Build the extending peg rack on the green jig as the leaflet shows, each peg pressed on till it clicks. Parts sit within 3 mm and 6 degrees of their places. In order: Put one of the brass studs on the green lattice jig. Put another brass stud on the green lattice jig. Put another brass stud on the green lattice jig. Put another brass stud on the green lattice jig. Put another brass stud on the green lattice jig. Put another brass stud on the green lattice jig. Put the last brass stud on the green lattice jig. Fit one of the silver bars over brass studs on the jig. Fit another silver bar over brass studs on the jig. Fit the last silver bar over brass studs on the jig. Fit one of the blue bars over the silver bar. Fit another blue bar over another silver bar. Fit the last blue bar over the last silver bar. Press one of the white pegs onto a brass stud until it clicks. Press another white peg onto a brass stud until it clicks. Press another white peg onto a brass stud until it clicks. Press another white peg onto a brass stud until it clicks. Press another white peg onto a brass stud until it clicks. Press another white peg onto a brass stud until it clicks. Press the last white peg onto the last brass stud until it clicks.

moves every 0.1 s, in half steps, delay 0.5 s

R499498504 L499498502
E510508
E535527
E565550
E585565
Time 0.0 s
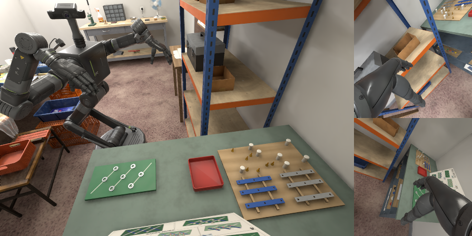C540 R397583403500600500599500485096t515488623i521606624m504606625r487607622l472604602e322590390 L471594497500600500401500515096t515512623i521394624m504394625r487393622l472396602e431572574

E582563
R499496502 L498498503 E558545
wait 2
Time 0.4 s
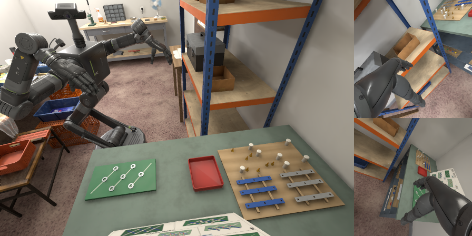C540 R397583403500600500599500485096t515488623i521606624m504606625r487607622l472604602e322590390 L471594496500600500401500515096t515512623i521394624m504394625r487393622l472396602e431572574

hold
hold
hold
hold
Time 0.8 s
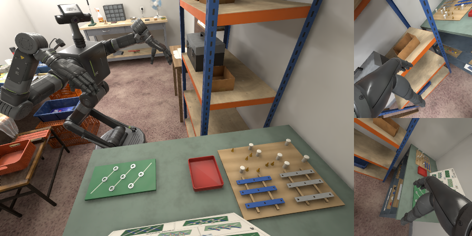C540 R397583403500600500599500485096t515488623i521606624m504606625r487607622l472604602e322590390 L471594496500600500401500515096t515512623i521394624m504394625r487393622l472396602e431572574

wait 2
R499500501
R501502501500502500500
R501504501
R503506500501504501500
R504508498501506501500
R507510498503506500500
R508512500503506500500e500508500
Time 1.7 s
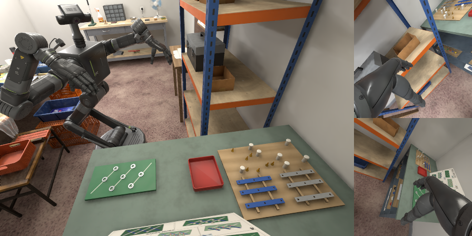C540 R397583403500600500599500485096t515488623i521606624m504606625r487607622l472604602e322590390 L471594497500600500401500515096t515512623i521394624m504394625r487393622l472396602e431572574

R510514498503508500500
R511516500501508501500
R513516498501508501500
R514520500501510501500
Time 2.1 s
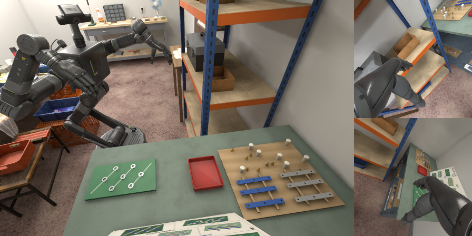C540 R397585403499600501598501482096t515488623i521606624m504606625r487607622l472604602e321591390 L471594497500600500401500515096t515512623i521394624m504394625r487393622l472396602e431572574

R514522500503510500500
R516524501503510500500
R518524501503510500500
R520526502501510501500
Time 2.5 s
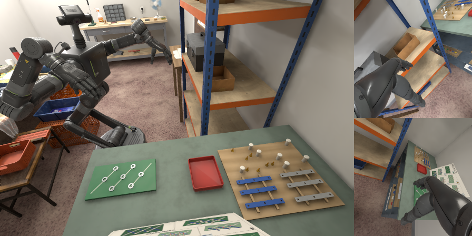C540 R400588402499600503597502478096t515488623i521606624m504606625r487607622l472604602e322592390 L471594497500600500401500515096t515512623i521394624m504394625r487393622l472396602e431572574

R523526505503508500500
R521526506503508500500
R523526508503508500500
R523526508501508501500
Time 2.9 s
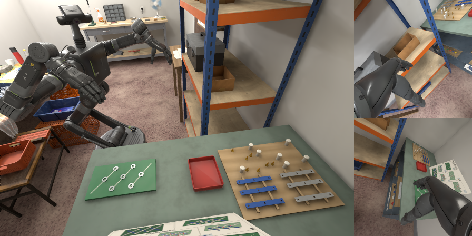C540 R403592402499600505596503472096t515488623i521606624m504606625r487607622l472604602e321592390 L471594497500600500401500515096t515512623i521394624m504394625r487393622l472396602e431572574

R524526509500508500500
R524526512500508500500e510494498
R526524513500508500500e510492498
R525524515500506500500e511490500
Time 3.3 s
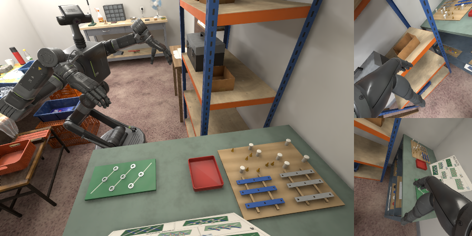C540 R407598402498600507594504466096t515488623i521606624m504606625r487607622l472604602e322592390 L471594497500600500401500515096t515512623i521394624m504394625r487393622l472396602e431572574

R525522515499506499500e511490500
R525520515e513492498
R523520513497504500500e516490498
R522518515497504500500e517490499
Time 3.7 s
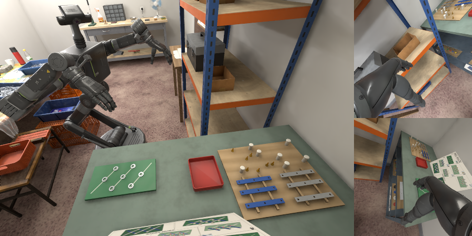C540 R412603403498600508592505461096t515488623i521606624m504606625r487607622l472604602e324591390 L471594497500600500401500515096t515512623i521394624m504394625r487393622l472396602e431572574

R519516515496506499500e517490499
R519514515
R517512514496504499500
R516512512
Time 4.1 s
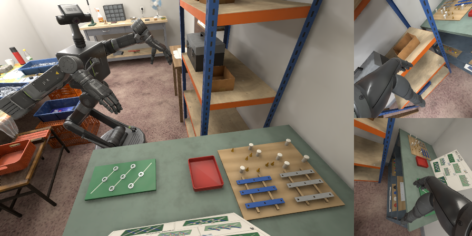C540 R417608406498600507590505458096t515488623i521606624m504606625r487607622l472604602e326589389 L471594497500600500401500515096t515512623i521394624m504394625r487393622l472396602e431572574

R513512512496502499500
R512510511496502499500
R512506511496502499500
R510504510496502499500
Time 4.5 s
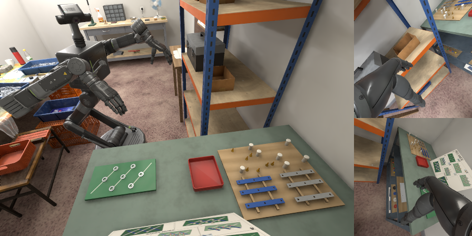C540 R421612408499600505589504455096t515488623i521606624m504606625r487607622l472604602e330587389 L471594497500600500401500515096t515512623i521394624m504394625r487393622l472396602e431572574

R507504507
R506504505499502499500
R504502504499502499500
R503502506
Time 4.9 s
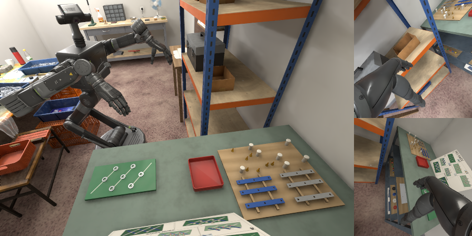C540 R424615410499600503589502453096t515488623i521606624m504606625r487607622l472604602e332586389 L471594497500600500401500515096t515512623i521394624m504394625r487393622l472396602e431572574

R502500504497500500500
Re530578500
Re528578499
Re525578499
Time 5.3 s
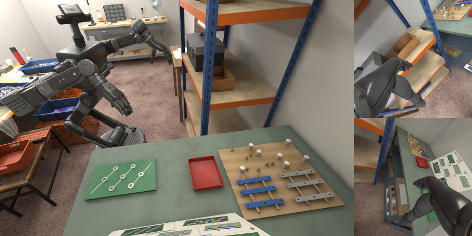C540 R426616410500600501588501453096t515488623i521606624m504606625r487607622l472604602e334585389 L471594497500600500401500515096t515512623i521394624m504394625r487393622l472396602e431572574

Re525576499
Re525576499
Re525576499
Re525576499
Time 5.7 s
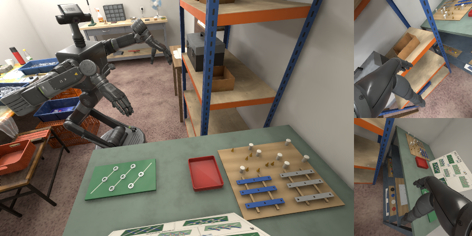C540 R427616411500600500588500452096t515488623i521606624m504606625r487607622l472604602e335585389 L471594497500600500401500515096t515512623i521394624m504394625r487393622l472396602e431572574

Re525576499
R496494504
Re525576499
Re525576499
Re525576499
Re525574499
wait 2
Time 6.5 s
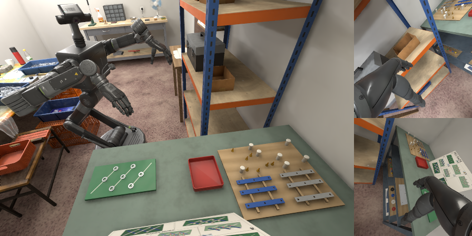C540 R427616411500600500588500452096t515488623i521606624m504606625r487607622l472604602e336585389 L471594497500600500401500515096t515512623i521394624m504394625r487393622l472396602e431572574

hold
hold
R497498500
R496496496500502500500
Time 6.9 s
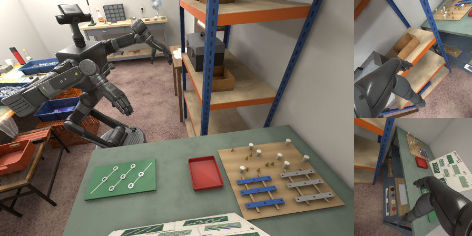C540 R427616411500600500588500452096t515488623i521606624m504606625r487607622l472604602e336586389 L471594497500600500401500515096t515512623i521394624m504394625r487393622l472396602e431572574

R495496490499504499500
R494494486499506499500
R492496482499508499500
R489496476497510500500
R489496471497512500500
R488496466497512500500e483498501
R485496464499512499500
R483496462499514499500
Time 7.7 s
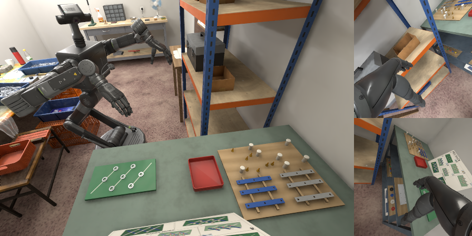C540 R426616410500600500587500451096t515488623i521606624m504606625r487607622l472604602e335586389 L471594497500600500401500515096t515512623i521394624m504394625r487393622l472396602e431572574

R482502461500516500500
R482502461500516500500
R482504461501516499500
R480506460501516499500e480518501
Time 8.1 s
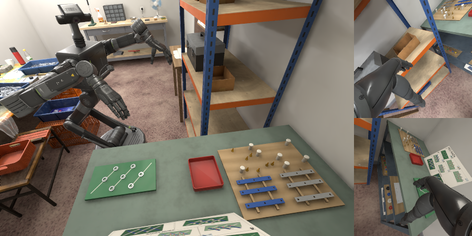C540 R424616404500600498583499444096t515488623i521606624m504606625r487607622l472604602e333586389 L471594497500600500401500515096t515512623i521394624m504394625r487393622l472396602e431572574

R482510461501516499500e483524503
R483514465503516500500e483516501
R486514468504514498500e484510502
R489516473504514498500e484506502
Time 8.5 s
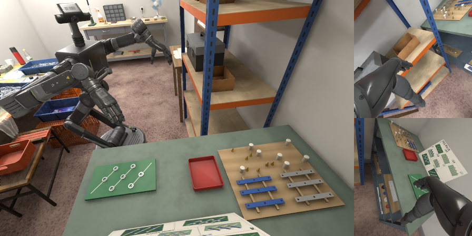C540 R422616396500600498577499437096t515488623i521606624m504606625r487607622l472604602e329587389 L471594497500600500401500515096t515512623i521394624m504394625r487393622l472396602e431571574

R491522478506514500500e490508502
R498524482506512500500e494504500
R502524486506510500500e500502500
R507524493506508500500e503498500
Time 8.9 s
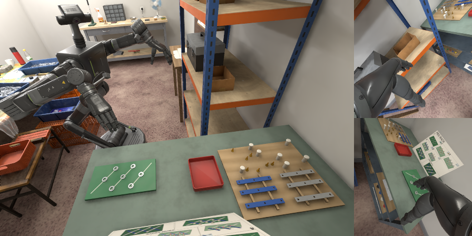C540 R418619388501600500570499429096t515488623i521606624m504606625r487607622l472604602e326591389 L471594497500600500401500515096t515512623i521394624m504394625r487393622l472396602e431572574

R511524500506506500500e508496500
R519522504e516492498
R521520506503502500500e521490498
R526516510503502500500e527486498
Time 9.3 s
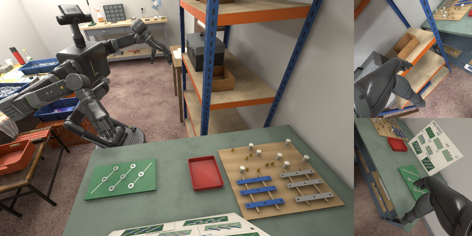C540 R417623383502600504564502423096t515488623i521606624m504606625r487607622l472604602e324591389 L471594497500600500401500515096t515512623i521394624m504394625r487393622l472396602e431572574

R527512515
R530508517500500500500
R532504519499498501500
R533502520499498501500
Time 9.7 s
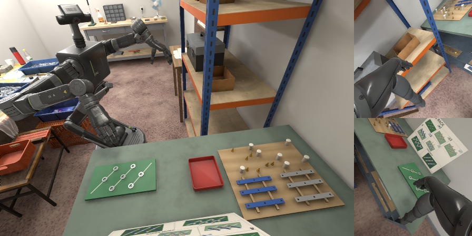C540 R419628382502600507560505420096t515488623i521606624m504606625r487607622l472604602e325591389 L471594497500600500401500515096t515512623i521394624m504394625r487393622l472396602e431572574

R533498520497496500500
R533494520497496500500
R532490519494496500500
R527488517
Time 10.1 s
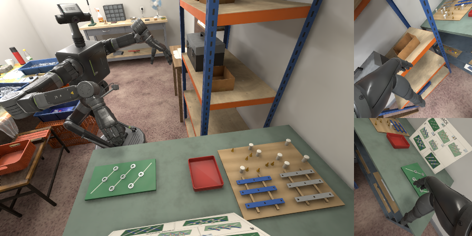C540 R424631384502600509560506420096t515488623i521606624m504606625r487607622l472604602e331588389 L471594497500600500401500515096t515512623i521394624m504394625r487393622l472396602e431572574

R526488516494498500500
R523488516494498500500
R520488513494496500500
R517486511494498500500
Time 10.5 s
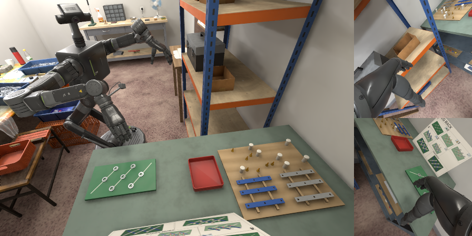C540 R432631388500600507561505421096t515488623i521606624m504606625r487607622l472604602e338586389 L471594497500600500401500515096t515512623i521394624m504394625r487393622l472396602e431572574

R514486508496498499500
R512488508496498499500
R507492507
R504494507
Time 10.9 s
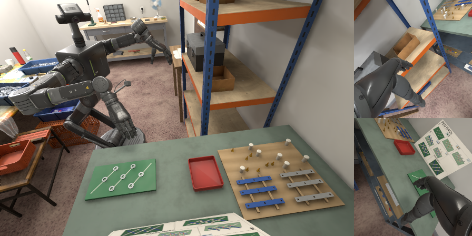C540 R437630390500600504563503422096t515488623i521606624m504606625r487607622l472604602e344584390 L471594497500600500401500515096t515512623i521394624m504394625r487393622l472396602e431571574

hold
hold
hold
R479496505 L490542507499508510500
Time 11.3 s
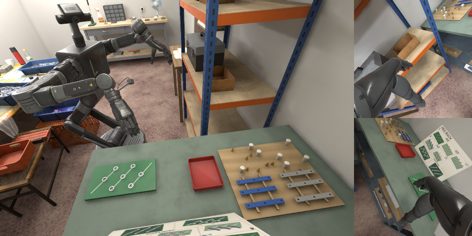C540 R440628391500600501564501423096t515488623i521606624m504606625r487607622l472604602e347583390 L471594497500600500401500515096t515512623i521394624m504394625r487393622l472396602e431571574

R459496508e463502496 L485588513499514518500
R435496511 L479620516498518526500
R423496515 L478618518495518526500
R414498516499500501500 L472618518494516527500
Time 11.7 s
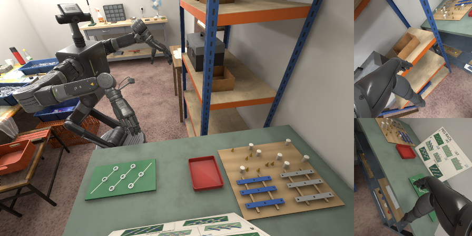C540 R441628392500600501564500423096t515488623i521606624m504606625r487607622l472604602e348582390 L471594497500600500401500515096t515512623i521394624m504394625r487393622l472396602e431571574

R414498516 L469616518491514527500
R416498514e427538502 L468616517491512527500e498578537
R421498514e431546507 L467616518488512527500e494578538
R434496512e446546507 L464616518485508527500e489578539
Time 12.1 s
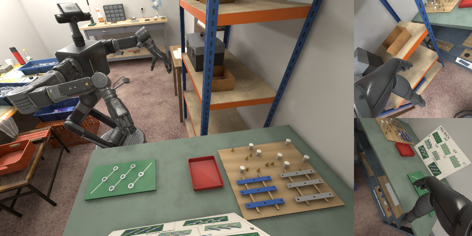C540 R433627393500600500564500423096t515488623i521606624m504606625r487607622l472604602e342583389 L468610498488599500404489524096t515512623i521394624m504394625r487393622l472396602e433580578

R452494510e461536507 L465614520484506526500
R471498508 L464616521483502527500
R487500505 L464618524481498526500
L465616525481494526500
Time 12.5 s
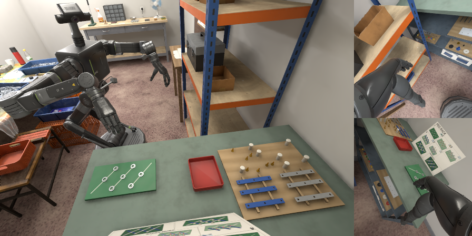C540 R417628396500600500564500423096t515488623i521606624m504606625r487607622l472604602e328588389 L462633501471596497410473534096t515512623i521394624m504394625r487393622l472396602e433595585

L466616528482492525500
L468614531482488522500
L470614535484484520500e455564543
L473614541485480519500e452560543
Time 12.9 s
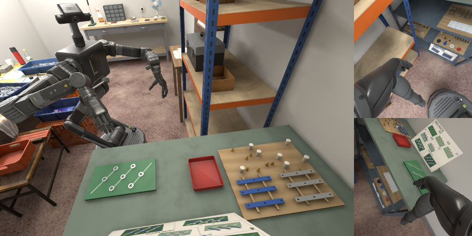C540 R409627397500600500564500423096t515488623i521606624m504606625r487607622l472604602e320595390 L455655504454588488417462540096t515512623i521394624m504394625r487393622l472396602e430610593

L473614543486478517500e450556541
L472614548488476516500e448554539
L475612553491476513500
L474608557493474513500
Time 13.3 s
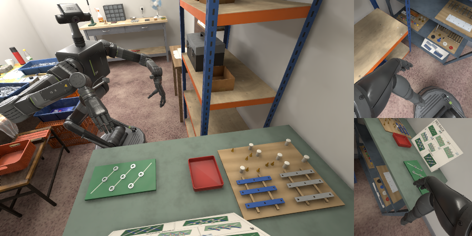C540 R409627397500600500564500423096t515488623i521606624m504606625r487607622l472604602e320595390 L448677508442578475421454540096t515512623i521394624m504394625r487393622l472396602e423626601

L474608560496474510500
L472604565499474510500
L470600568500476508500
L467598573502476507500
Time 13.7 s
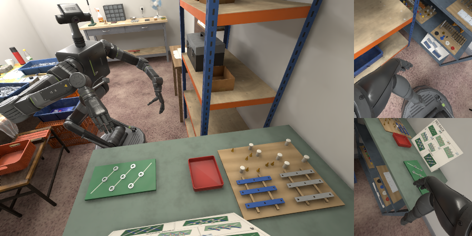C540 R409627397500600500564500423096t515488623i521606624m504606625r487607622l472604602e320596390 L443698516438568460422448533096t515512623i521394624m504394625r487393622l472396602e413637609

L466594575504476504500e456520527
L463590578507476504500
L462588579509476505500
L456584582509478505500
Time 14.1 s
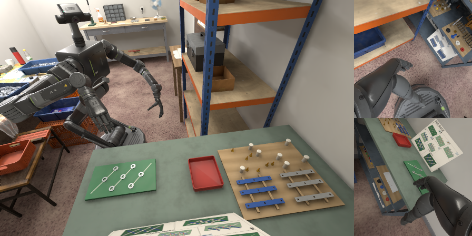C540 R409627397500600500564500423096t515488623i521606624m504606625r487607622l472604602e320596390 L438718527441562449421443521096t515512623i521394624m504394625r487393622l472396602e403645614

L456580582510480504500
L453576585511480502500
L450574585511480502500
L446568587511482502500
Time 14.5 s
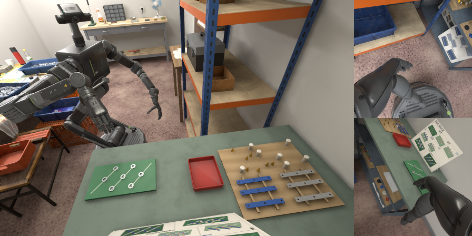C540 R409627397500600500564500423096t515488623i521606624m504606625r487607622l472604602e320596390 L431736541447562442421439507096t515512623i521394624m504394625r487393622l472396602e394649620

L446564589513484501500
L442560591514484502500e467502518
L439558591516484501500
L438554593516486501500
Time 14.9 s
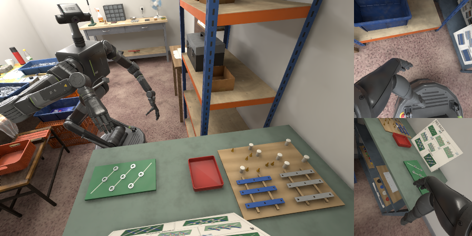C540 R408627397500600500564500423096t515488623i521606624m504606625r487607622l472604602e320596390 L423752556454565439423437492096t515512623i521394624m504394625r487393622l472396602e386652623

L437550591516488501500
L435544593517488502500
L429542593517488502500
L429536593517488502500
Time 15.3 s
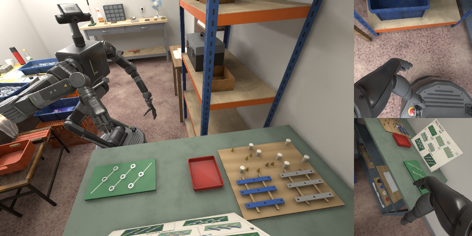C540 R408627397500600500564500423096t515488623i521606624m504606625r487607622l472604602e320596390 L412764573459569440425437479096t515512623i521394624m504394625r487393622l472396602e378653627

L429534593517488502500
L427528593517490502500
L424526596517492502500
L422520595519492504500
